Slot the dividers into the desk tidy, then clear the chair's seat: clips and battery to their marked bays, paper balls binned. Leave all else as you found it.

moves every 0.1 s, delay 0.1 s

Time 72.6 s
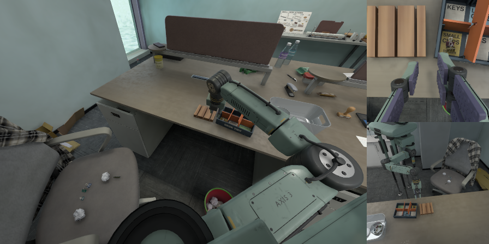C546 R536618382514591538594500466032e577573284

R446500476500487501500e497497505
R447499476500487500500e498497505
R447500477501487500500e495499510
R447500477501487500500e494500513
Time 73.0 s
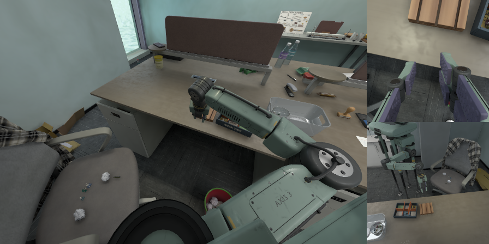C546 R516617373507591541598500481032e576571286

R445500476501486501500e491498516
R446500476501486501500
R448501478501487500500
R446504479502486500500
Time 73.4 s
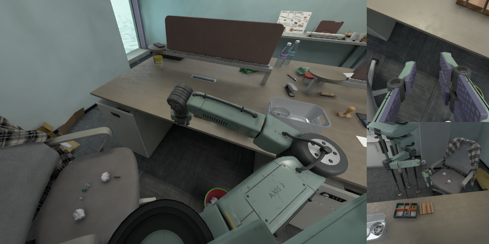C546 R493617363499590543600501501032e572571294

R448512482501485499500
R450519485501485499500
R450524486500484499500e477506530
R451526485500483499500
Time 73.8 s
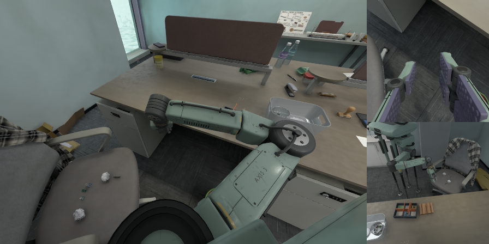C546 R472623356491589544597498522032e563573307

R452527482500483499500
R453527480500484499500
R453528477501483499500
R455527476501483499500
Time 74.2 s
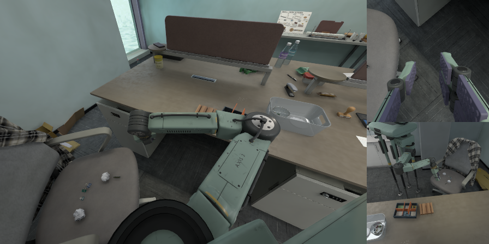C546 R451635348483590541589496545032e550578319

R455527473500483499500
R458527473500484499500
R457527472500484498500
R456527473499485497500
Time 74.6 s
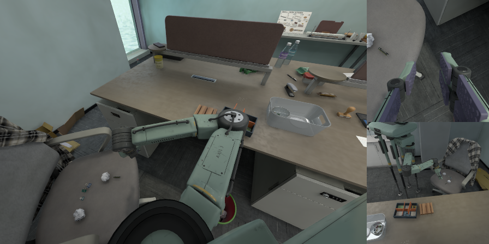C546 R430648336475590536574494567032e534584329

R454526475497486496500
R453526477496487496500
R453525478497487495500
R454525478497486495500
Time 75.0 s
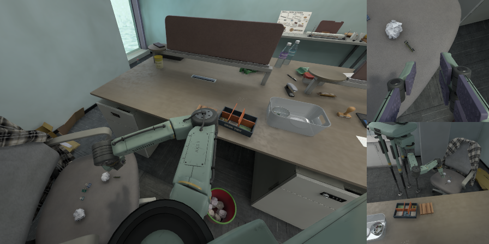C546 R413657327475593528561493579032e512589336

R453526477496486496500
R454525479496487497500
R452525478496487497500
R452525478497486497500
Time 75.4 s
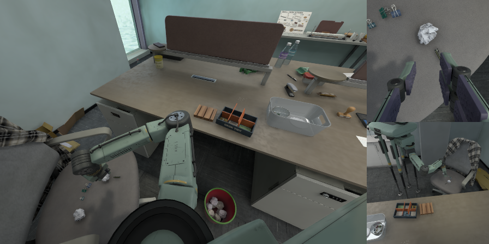C546 R393668318476595518543493590032e488595336

R454525478497486497500
R453525478496486497500
R453525478496487498500
R457522481496488499500e458510483
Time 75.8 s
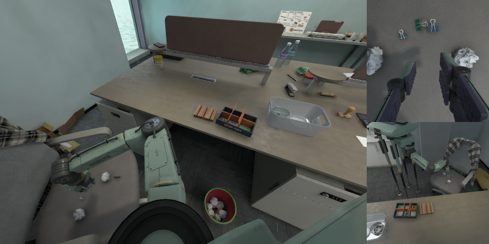C546 R374679308479597508524497597032e467601331

R466517485497490500500
R479510491498494500500
R490504496
R496501499500499501500
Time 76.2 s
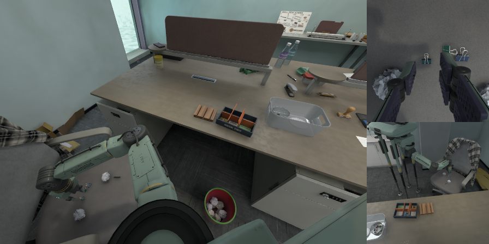C546 R361686302480598502512501599032e457604326

hold
hold
hold
R501504501500500500496
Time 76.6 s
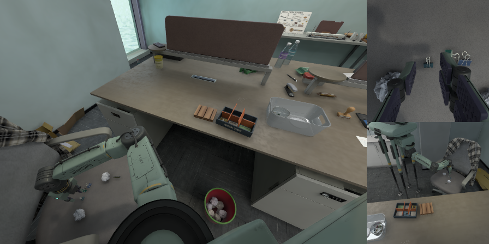C546 R361686302479598502511500599032e457604326

R501510501500499500500
R500518500500498500500
R500522500500497500500
R500522500
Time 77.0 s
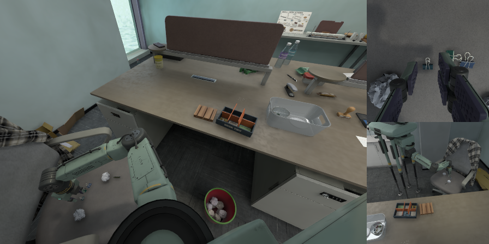C546 R361693302480598502509500600028e457607325

R500519500
R501513499
R500508499
R500503500
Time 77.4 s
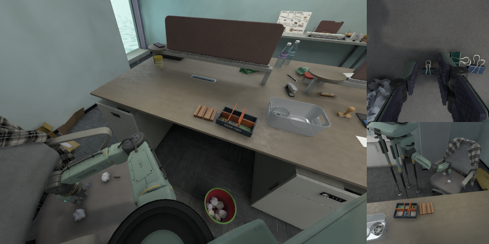C546 R361699302479598501508500600028e457610323

R500502500
hold
hold
R500500500500500500472
hold
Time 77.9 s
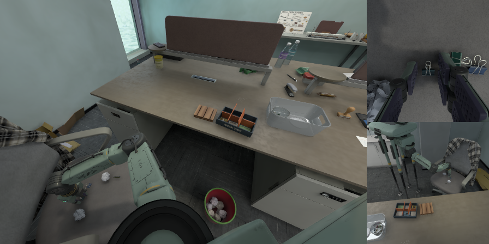C546 R361699302479598502508500600024e457611323

hold
hold
hold
hold
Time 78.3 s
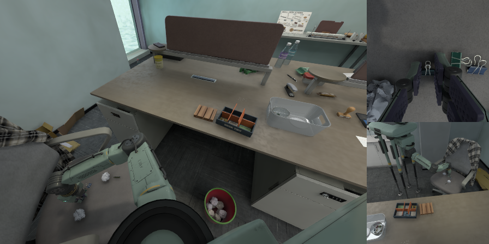C546 R361699302479598502508500600017e457611323

hold
hold
hold
hold
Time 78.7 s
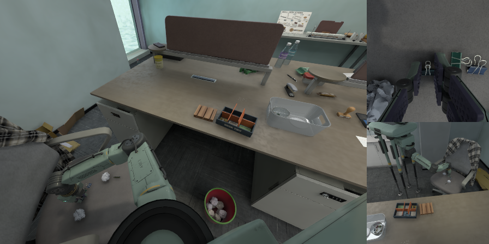C546 R361699302479598502508500600016e457611323

R500494500
R500486501
R503475502e504484508
R508468504501502500500
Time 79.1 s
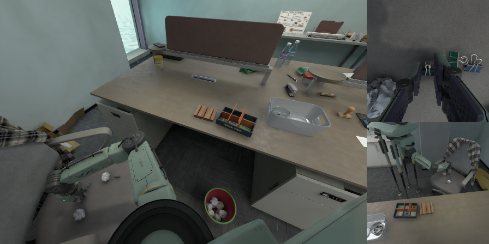C546 R362692303479598502508500600016e458608325

R521467510502506501500
R532470515502510501500
R541473520503512501500
R546475521503513502500
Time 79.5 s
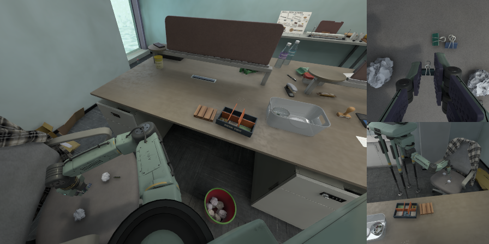C546 R376679309477597509523496597016e470601332

R548476522504514503500e549484514
R548476522504515503500
R548476523504514502500
R547476523503514503500
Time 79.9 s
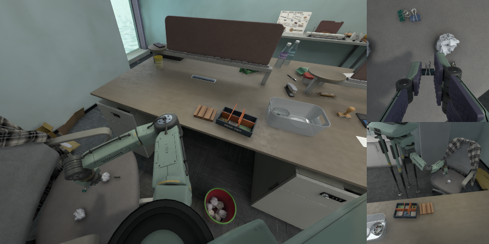C546 R394670317476595518540493591016e492595337

R547476523503514504500
R548476522503514504500
R547476522503514504500
R547475523503514504500
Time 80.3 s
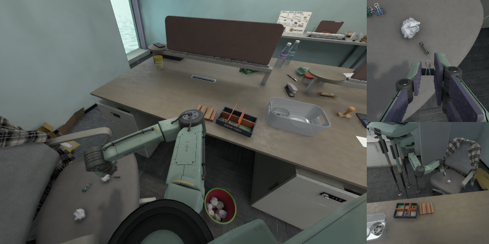C546 R413660327474593528558492581016e515590335

R547475524503514505500
R546475525503514505500
R545475527502515503500
R543474528500516502500
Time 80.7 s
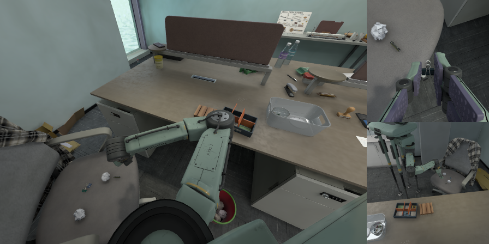C546 R433649337474590537574494567016e538584327

R543473528499517501500
R544473527499517501500
R545474525500517501500
R546474522500517501500
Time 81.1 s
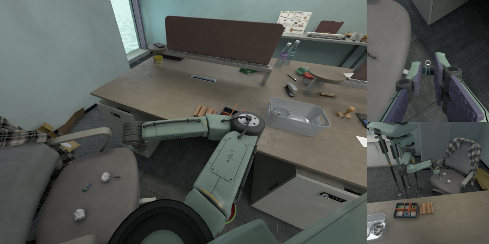C546 R454636349483589541590497544016e553578317

R547474520500517501500
R549473518500517501500
R549475516500517501500
R551476515499517501500e524489469
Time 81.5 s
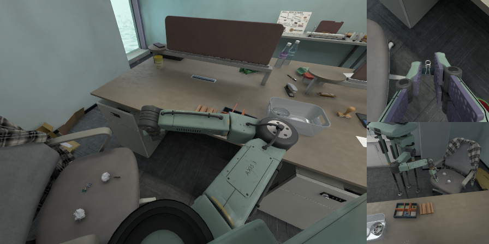C546 R472626356491589544597499524016e565573304

R551483516499516501500e521492470
R552489518499515501500e518494471
R552495521498514501500
R552499523498513500500
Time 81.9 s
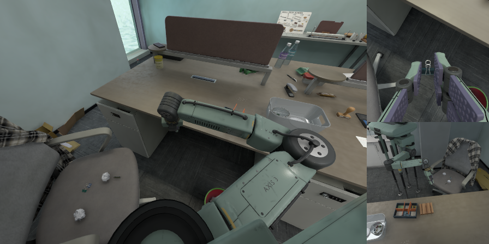C546 R496621365499590543600501500016e573571292

R554501524498514500500
R554502524499514500500e507501485
R553501523499513500500e506500487
R553501524499514499500e505499490
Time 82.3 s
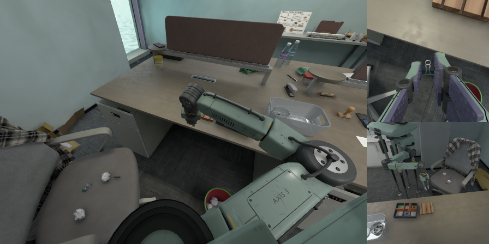C546 R520621375507592540598501480016e577572285

R553501524499514499500e503499494
R552501524500513499500e502499496
R553500523500513499500e500500500
R553501523500514499500e499500502
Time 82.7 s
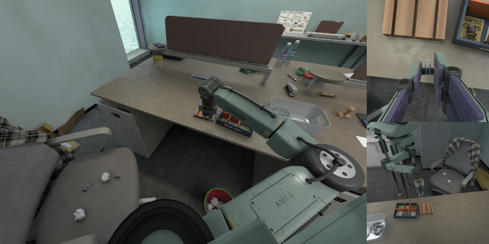C546 R539622383514592537593500464016e577572284

R551501523501513499500e498502505
R547501522501512499500e497502507
R536500517501509499500e497498506
R524501511501506499500
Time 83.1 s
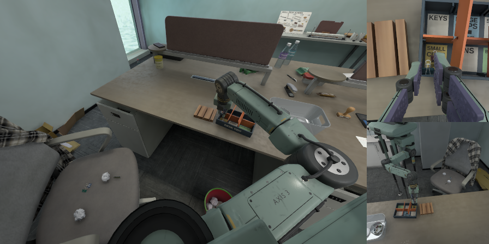C546 R559622392521592534585500448016e576572286

R510499506501503499500
hold
hold
hold
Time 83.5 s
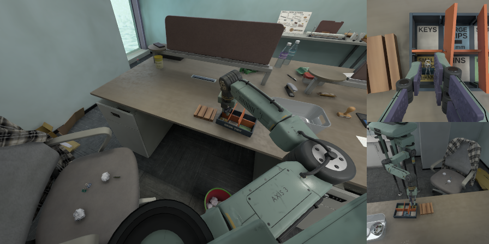C546 R561622393522591534584500446016e576572287

R500503500
R500507500
R500513500
R500517500
